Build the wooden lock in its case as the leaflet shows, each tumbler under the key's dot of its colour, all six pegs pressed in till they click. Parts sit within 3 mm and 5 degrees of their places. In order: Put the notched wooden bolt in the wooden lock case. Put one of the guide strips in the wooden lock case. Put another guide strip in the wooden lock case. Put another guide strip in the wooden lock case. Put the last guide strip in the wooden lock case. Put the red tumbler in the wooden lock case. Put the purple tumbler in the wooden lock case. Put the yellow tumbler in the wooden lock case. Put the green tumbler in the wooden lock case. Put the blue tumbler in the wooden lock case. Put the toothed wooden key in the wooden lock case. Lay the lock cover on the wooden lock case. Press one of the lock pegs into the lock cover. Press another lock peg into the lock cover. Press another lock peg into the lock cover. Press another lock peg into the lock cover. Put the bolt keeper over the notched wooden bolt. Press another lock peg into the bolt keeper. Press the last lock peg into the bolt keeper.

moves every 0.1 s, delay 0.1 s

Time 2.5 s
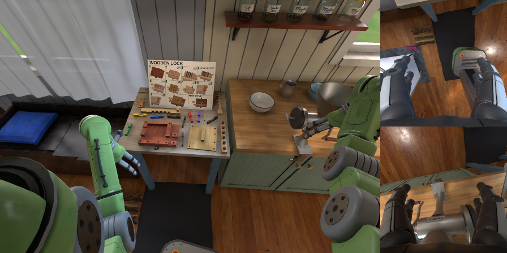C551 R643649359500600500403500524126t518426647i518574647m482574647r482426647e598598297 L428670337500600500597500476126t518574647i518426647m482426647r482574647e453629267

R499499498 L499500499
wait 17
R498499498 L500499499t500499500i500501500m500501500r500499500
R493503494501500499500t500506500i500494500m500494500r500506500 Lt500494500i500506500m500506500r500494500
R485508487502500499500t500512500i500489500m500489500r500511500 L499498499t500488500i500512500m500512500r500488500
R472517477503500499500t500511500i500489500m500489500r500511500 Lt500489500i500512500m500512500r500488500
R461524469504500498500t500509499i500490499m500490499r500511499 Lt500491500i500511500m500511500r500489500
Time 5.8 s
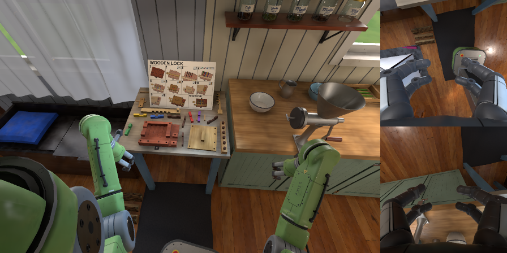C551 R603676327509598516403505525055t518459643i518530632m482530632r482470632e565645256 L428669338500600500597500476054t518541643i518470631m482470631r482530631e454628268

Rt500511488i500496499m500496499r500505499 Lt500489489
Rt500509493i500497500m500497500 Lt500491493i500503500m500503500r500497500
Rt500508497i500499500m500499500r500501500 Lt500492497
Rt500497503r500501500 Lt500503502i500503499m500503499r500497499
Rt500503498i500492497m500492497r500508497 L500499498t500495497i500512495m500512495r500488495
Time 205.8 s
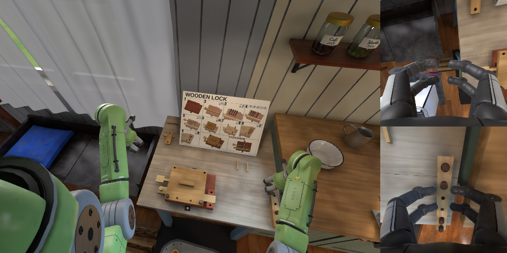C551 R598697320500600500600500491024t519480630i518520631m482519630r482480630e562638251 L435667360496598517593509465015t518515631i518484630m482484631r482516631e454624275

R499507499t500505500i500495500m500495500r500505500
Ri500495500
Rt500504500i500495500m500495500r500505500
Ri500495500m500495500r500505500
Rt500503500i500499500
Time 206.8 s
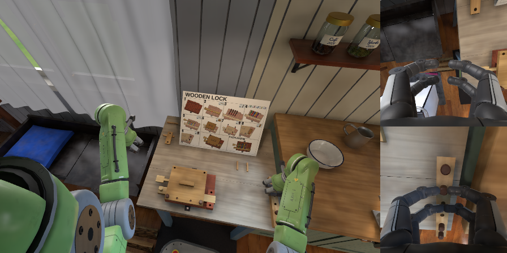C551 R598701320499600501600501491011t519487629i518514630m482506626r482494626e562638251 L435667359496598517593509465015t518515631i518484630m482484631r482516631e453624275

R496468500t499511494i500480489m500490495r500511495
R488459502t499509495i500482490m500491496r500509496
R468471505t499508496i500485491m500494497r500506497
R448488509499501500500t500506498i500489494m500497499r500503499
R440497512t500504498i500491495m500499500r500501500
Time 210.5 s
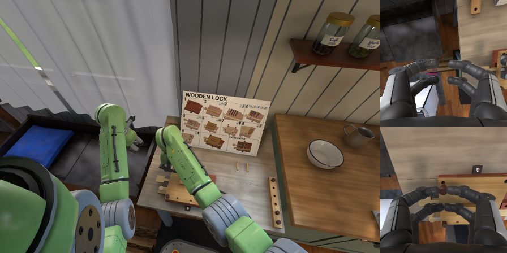C551 R484689343500600501598501482011t518486631i518513631m482508629r482492629e526627277 L436667359497598517593509465015t518515631i518484630m482484631r482516631e454624275

Ri499495497m500500499r500500499
R500500499500500501500t500504498i499493497m500498499r500502499
R501503499500500504500t500505498
R501506500500500507500i499492496m500497499r500503499
R502507499500500505500i499492496
R502507499t500506496i499489494m500496498r500504498
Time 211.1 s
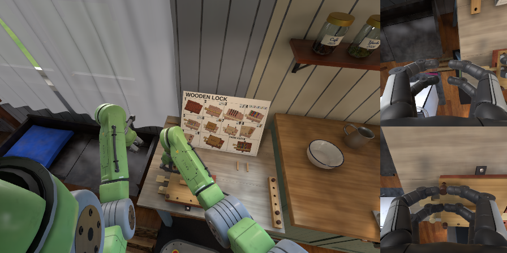C551 R484691343493600500598507482011t518486631i518513631m482507628r482493628e528628277 L436667359497598517593509465015t518515631i518484630m482484631r482516631e454624275

R501507499501500501500t500512492i499481488m500488492r500512492
R500507499t500518488i499473480m500480485r500520485
R500507498t500518488i499472479m500480484r500520484
R500507498t500519488i499470478m500478484r500522484
R500507499i499470478
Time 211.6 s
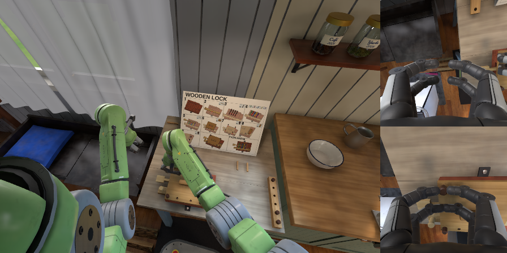C551 R483695343492600501598508482010t519487630i518513631m482505627r482495627e528629276 L436667360497598517593509465015t518515631i518484630m482484631r482516631e454624276

R500509499i499470478
R501511498i499470478
R501513498
R501512498
R501510498
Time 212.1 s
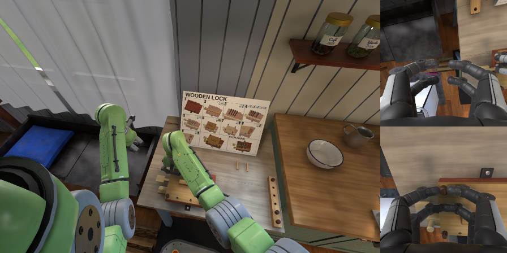C551 R483697344492600502598508482010t519487630i518513630m482505628r482495628e528629277 L436667360496598517593509465015t518515631i518484630m482484631r482516631e454624276

hold
hold
R501506498
R501502498
R501499499
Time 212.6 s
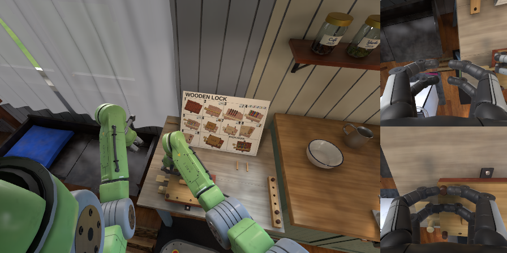C551 R483697344492600502598508482010t519487630i518513630m482505628r482495628e528630277 L436667360496598517593509465015t518515631i518484630m482484631r482516631e454624276

R501497499
hold
Rt500519486i500470477
hold
hold
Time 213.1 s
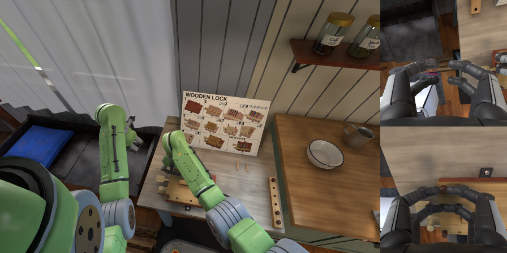C551 R484697343492600501598508482010t519487631i518513632m482505628r482495628e528629276 L436667359497598517593509465015t518515631i518484630m482484631r482516631e454624275

hold
Rt500511494i500483490m500488493r500512493
Rt499500500i500499500m500499500r500501500
Rt500499500i500501500m500501500r500499500
Rt500498500i500502500m500501500r500499500
Rt500498499i500502499m500502499r500498499
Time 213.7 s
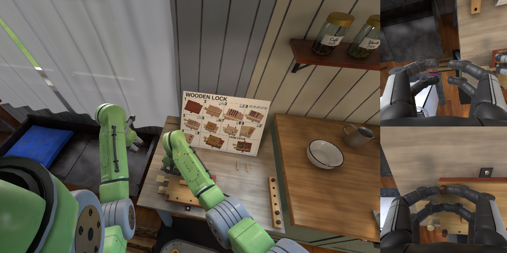C551 R484696343492600501598508482012t519486631i518514632m482507629r482494629e528629276 L436667359497598517593509465015t518515631i518484630m482484631r482516631e454624275

Rt500497499i500502499m500502499r500498499
Rt500493499i500507499m500510500r500490500
Rt500496500i500505500m500510502r500489502
Ri500503499m500509502
Rr500495502
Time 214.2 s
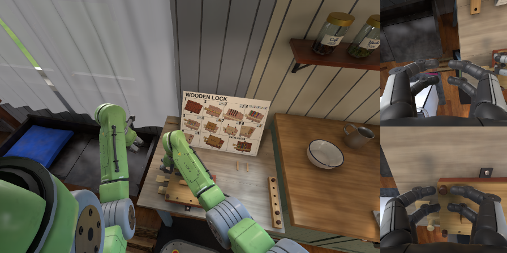C551 R484696343492600501598508482024t519479630i518520631m482516629r482484629e528629276 L436667359497598517593509465015t518515631i518484630m482484631r482516631e454624275

Rt500501500
hold
R501494498500500499500
R500486498499500496500r500499500
R511481498499500495500m500501500
R530481496500499495500
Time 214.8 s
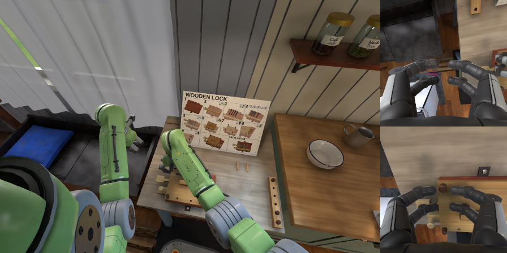C551 R484694343495600500598505482023t519480630i518520630m482519630r482481630e527628276 L436667359497598517593509465015t518515631i518484630m482484631r482516631e454624275

R549487492500499496500
R560494491499499498500
R565499491499499499500
R566500491
R565500490500498499500
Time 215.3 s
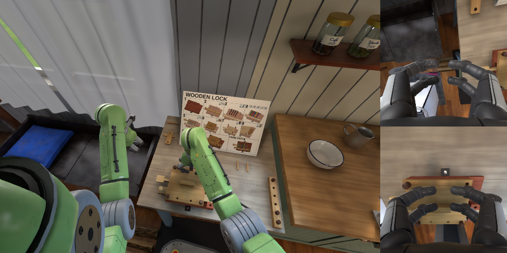C551 R509688340499600501599501484023t519480630i518520630m482519630r482480630e539633269 L436667359497598517593509465015t518515631i518484630m482484631r482516631e454624275

R566500491
R565501491499499499500e520506486
R565501491499499499500e518505488
R566500491500498499500e517503490
R567500491
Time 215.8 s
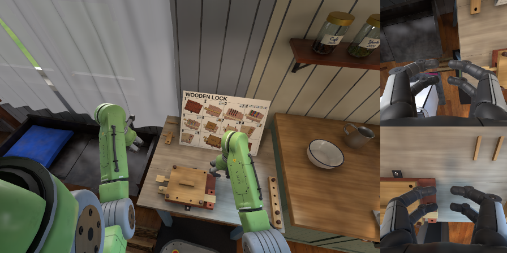C551 R544688335499600500599501487023t519480630i518520630m482519630r482480630e551636259 L436667359497598517593509465015t518515631i518484630m482484631r482516631e454624275

R566500490499499499500
R566500490499498499500
R565500490
R564500490500499499500
R558503492500499499500
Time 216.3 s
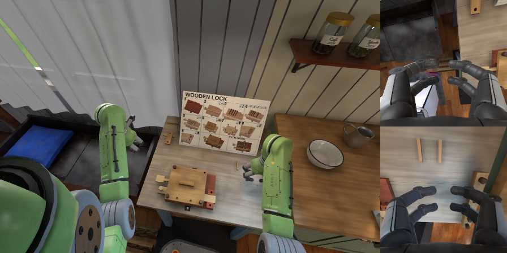C551 R579688331499600500599501490023t519480630i518520630m482519630r482480630e560636257 L435667359497598517593509465015t518515631i518484630m482484631r482516631e454624275

R546509493500499499500
R530513495
R514514497
R504510498
R500504499
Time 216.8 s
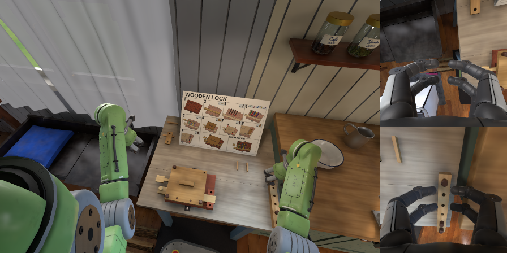C551 R599693328499600500600501491023t519481630i518520630m482519630r482480630e565635259 L435667359496598517593509465015t518515631i518484630m482484631r482516631e453624275

hold
hold
hold
hold
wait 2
R501506499
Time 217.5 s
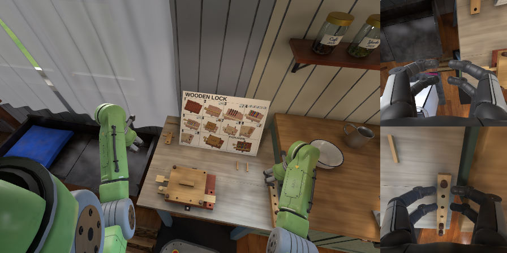C551 R599694328500600500600500491023t519481630i518520630m482519630r482480630e565636259 L435667359496598517593509465015t518515631i518484630m482484631r482516631e453624275

R502513500500499499500
R501515500
R500512500t500503500i500497500m500498500r500503500
R500506499t500505500i500495500m500496500r500505500
hold
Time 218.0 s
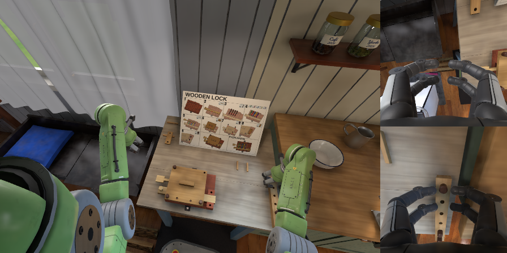C551 R600700329500600500600500492022t519481630i518519630m482519630r482481630e566637259 L435667359496598517593509465015t518515631i518484630m482484631r482516631e454624275

Rt500503500i500495500m500496500r500505500
Rt500503500i500495500m500496500r500505500
Rt500498500i500500501m500496500
Rt500505496i500490494m500491495r500509495
Rt500512492i500481487m500483489r500517488
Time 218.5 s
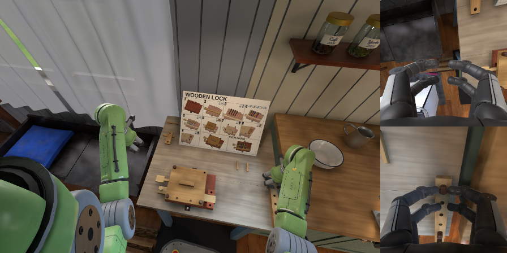C551 R600701328501600500600499492013t519485631i518514631m482513630r482488630e566637259 L435667359496598517593509465015t518515631i518484630m482484631r482516631e454624275

R500498500t500516489i500476482m500480485r500521484
R500491499t500514491i500479486m500487491r500513490
R499481499t499514492i500479487m500487493r500513492
R493467500t499513493i500480488m500488494r500512493
R484459501500501500500t499512494i500481489m500489495r500511494
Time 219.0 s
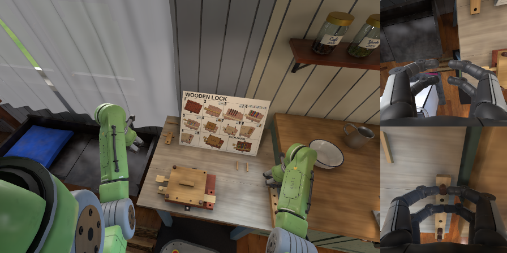C551 R600697328501600500600499492010t519486629i518513630m482506625r482495626e565636259 L435667359496598517593509465015t518515631i518484630m482484631r482516631e453624275

R464472502t500510494i500483490m500492496r500509495
R445490504500502501500t500508496i500486493m500495498r500506497
R437499505499502501500t500506497i500489494m500497499r500504498
R436500506499502501500t500505498i500491496m500499500r500502500
R436500506500502501500t500504498i500492496m500500501r500501500
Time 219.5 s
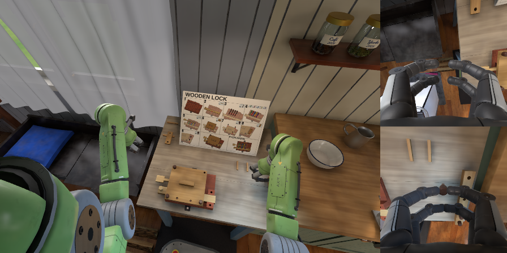C551 R575685331501600500599499489010t518486630i518513630m482506627r482494627e557635256 L436667359496598517593509465015t518515631i518484630m482484631r482516631e454624276

R436500505500502501500t500503498i500493497m500501501r500499500
R436500505500502501500t500503498i500494497m500501500r500499500
R436500505500502501500t500503499i500495498m500502501r500498501
R437500505500502501500
R439501504500502501500t500504498i500494497m500500499r500501500
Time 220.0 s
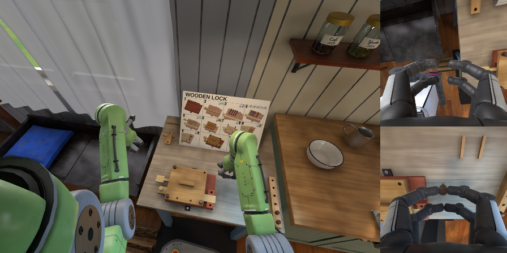C551 R544686334501600500599499485011t518486631i518513631m482508628r482493628e551636258 L436667359496598517593510465015t518515631i518484630m482484631r482516631e454624275

R449503503m500499499r500501499
R461506503500501501500
R477509501r500501499
R491510500t500505497i500493496m500499499r500501499
R498507498i500492496m500498499r500502499
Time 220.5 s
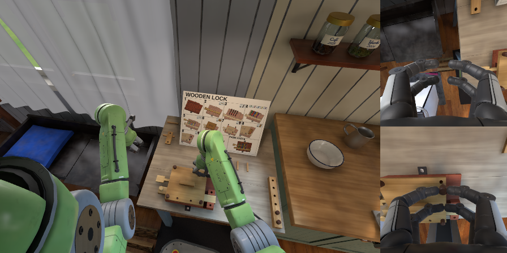C551 R520688336501600499599499483011t518486631i518513631m482508628r482493628e544635264 L436667359497598517593509465015t518515631i518484630m482484631r482516631e454624275

R500502498501500501500
R501499499t500505497
hold
Rt500505498
hold
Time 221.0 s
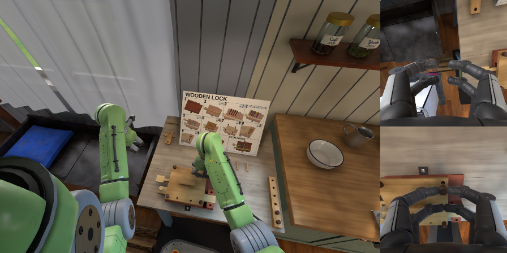C551 R519690336500600500599500483011t518486630i518513630m482508627r482494628e544636263 L436667359497598517593509465015t518515631i518484630m482484631r482516631e454624275

hold
hold
Ri499493497m500499500r500501500
Rt500504498
Ri499493497
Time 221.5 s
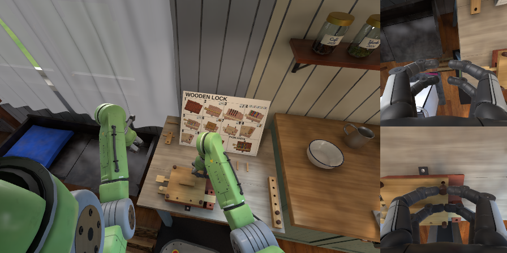C551 R519690336500600500599500483011t518486631i518513631m482508628r482494628e544636263 L436667359497598517593509465015t518515631i518484630m482484631r482516631e454624275

Rm500500501r500500499
R501500499i499494497
R501502500500501501500i499494497r500499500
R501504500t500503498i499494497
R501506500i499494497
R501507500501500500500t500505497i499492496m500498498r500503499
R500507499t500512494i499483490m500490493r500511494
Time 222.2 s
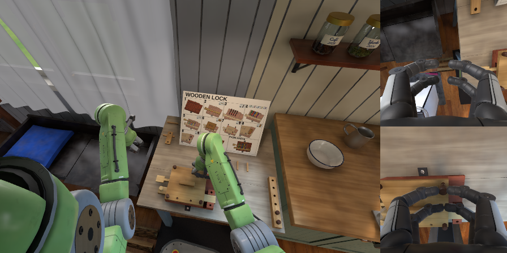C551 R519692337499600500598501482011t518485631i518513631m482508629r482493628e544636264 L436667359497598517593509465015t518515631i518484630m482484631r482516631e454624275

R500507498t500517489i499475482m500481486r500519486
R501507498t500519488i499473480m500480485r500519485
R501507498t500520487i499471479m500479485r500520485
R501507499i499471479
R501508498i499471479
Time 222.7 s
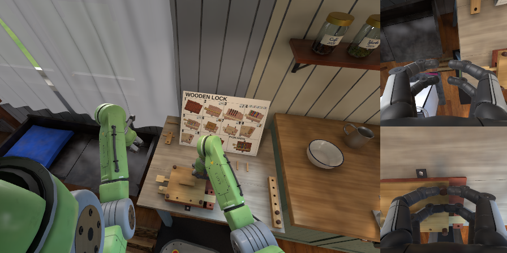C551 R519695337499600501598501482010t518487630i518513630m482506627r482495627e544637263 L436667360497598517593509465015t518515631i518484630m482484631r482516631e454624276

R501510498i499470478
R501513498
R501512498
R501510498
hold
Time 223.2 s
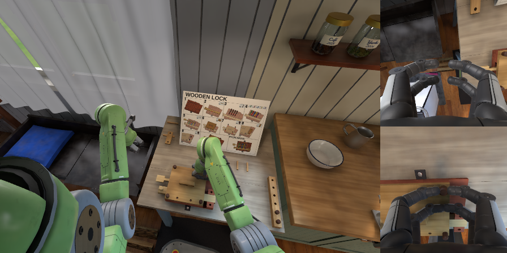C551 R519697338499600502598501482010t518487630i518514630m482506628r482495627e544638264 L436667360497598517593509465015t518515631i518484630m482484631r482516631e454624276

hold
R501505498
R501501498
R501499499
R501497499
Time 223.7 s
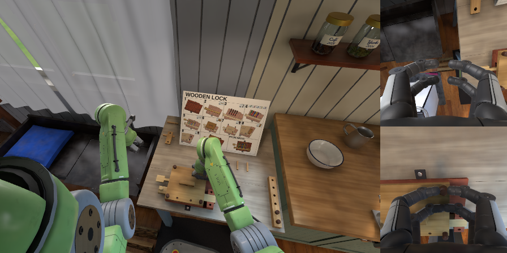C551 R519697337500600502598501482010t518487630i518513630m482506628r482495627e544638263 L436667360497598517593509465015t518515631i518484630m482484631r482516631e454624276

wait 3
R501498499
hold
hold
Rt500511493i500483490m500489493r500511493 L506504505500499499500t500506500i500495500m500495500r500505500
Rt500500499i500499500m500499500r500501500 L513509512499498498500t500512501i500489500m500489500r500511500
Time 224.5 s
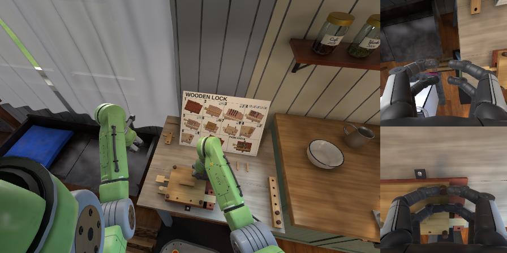C551 R519697336500600500598501482010t518487631i518513631m482506628r482495627e544637263 L436667360497598517593509465015t518515631i518484630m482484631r482516631e454624276

Rt500499500i500501500m500501500r500499500 L523518523499497496500
Rt500498500i500502500m500501500r500498500 L531525533499496495500
Rt500498499i500502499m500502499 L536530539499495494500t500502500
Rt500498499i500502499m500502499r500498499 L538531541499495493500t500500499
Rt500494499i500507499m500509501r500490501 L538531541499495493500r500501500
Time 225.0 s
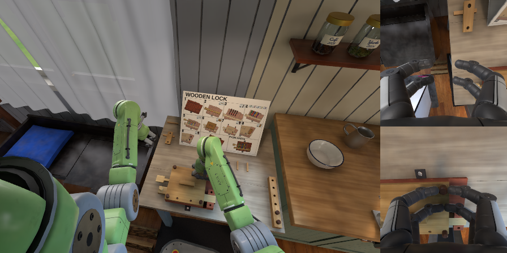C551 R519697337499600501598501482015t518484631i518515632m482508628r482493628e544637263 L451680376504599513596500472038t518527632i518474631m482474631r482526631e455623293

Rt500496500i500505500m500510502r500489502 L537530539500495493500
Rt500498500i500503499 L531527532501496494500
R501498498m500505502r500495502 L523524524501497496500
R500490498r500497501 L514520513502498497500
R503481498r500498501 L505514504
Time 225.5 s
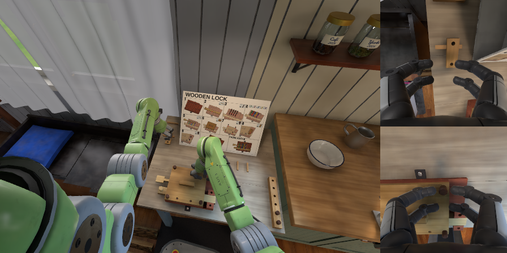C551 R519696336499600501598501482024t518480631i518520630m482518630r482483630e544637262 L466695393512599511597490479037t518527631i518473631m482473631r482527631e458620309

R519475497501502500500 L501507499
R539474497502505499500
R554477496503507499500
R562482496504507499500
R565485496505508499500
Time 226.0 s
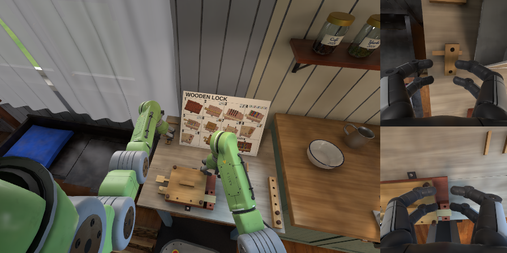C551 R534684336500600504597501476024t518480631i518520630m482519631r482481630e549636258 L467699394514598513597489480037t518527631i518473631m482473631r482527631e458620310

R564485496505508499500
R563485496504507498500
R562485496504507498500
R554487497504507498500e511502501 Le500498501
R544490497503506498500
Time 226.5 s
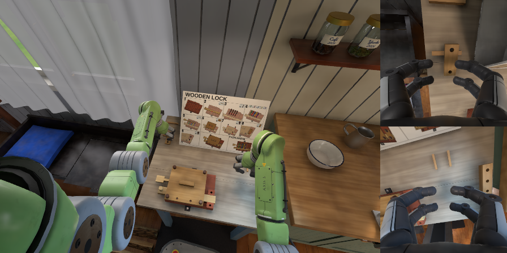C551 R567676334502599513593503463024t518480631i518520630m482519631r482481630e556636253 L467699394514598513597489480037t518527631i518473631m482473631r482527631e458620310

R530493497502504498500
R519495498
R509497498501501499500
hold
hold
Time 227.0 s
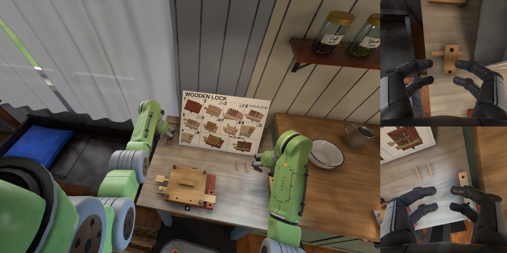C551 R582672333504598517590503457024t518480631i518520630m482519631r482481630e559636253 L467698394514598513597489480037t518527631i518473631m482473631r482527631e458620310

hold
hold
R500500500
hold
R499500499
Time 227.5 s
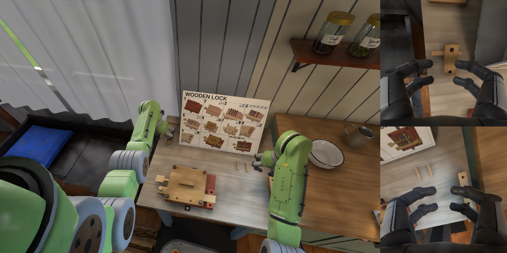C551 R582672334505598517590503457024t518480631i518520630m482519631r482481630e559636253 L467698394514598513597489480037t518527631i518473631m482473631r482527631e458620310

hold
hold
hold
L504503498
L509507498499500500500
L512510498
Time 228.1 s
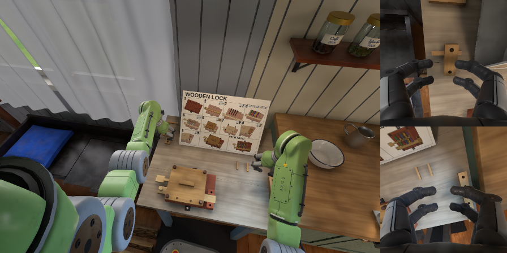C551 R582672334505598517590503457024t518480631i518520630m482519631r482481630e559636253 L468699394514598513597489480037t518527631i518473631m482473631r482527631e458620311

L512511499
L507512498
L502508499t500497500i500503500m500503500r500497500
Lt500495500i500505500m500505500r500495500
Lt500495500m500505500r500495500
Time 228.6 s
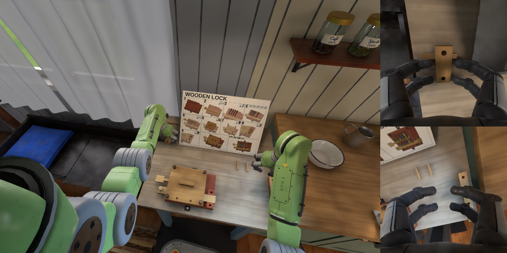C551 R582672334505598517590503457024t518480631i518520630m482519631r482481630e559636253 L472705394514598512597489480035t518525631i518475630m482475631r482526631e460620312

L500499499i500505500m500505500r500495500
Lt500498500i500505500m500505500r500495500
Lt500501500i500505500m500505500r500495500
Lt500501499i500503498m500503498r500497498
Lt500497498i500507496m500507496r500492496
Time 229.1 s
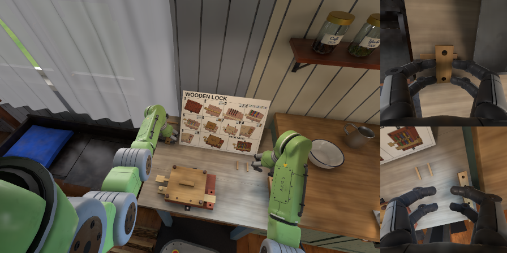C551 R582672334505598517590503457024t518480631i518520630m482519631r482481630e559636253 L472705394514598512597489480026t518522631i518480631m482480631r482521631e460620313

Lt500494496i500511494m500512493r500488493
Lt500494497r500488494
L500499499r500487494
L499492499499499501500t500494497
L498482499498499503500e502496501
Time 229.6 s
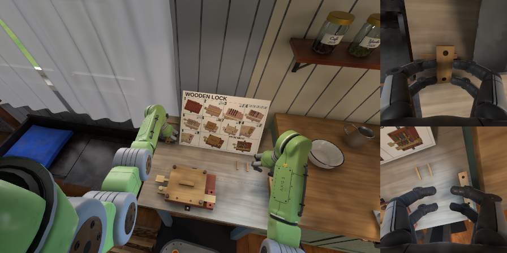C551 R582672334505598517590503457024t518480631i518520630m482519631r482481630e559636253 L472705394514598512597489480025t518522630i518481630m482481630r482521630e460620313

L495465501495500506500e504487508
L493454501492503509500e505478516
L492459496493513509500
L493473489495524507500
L495487485497532504500
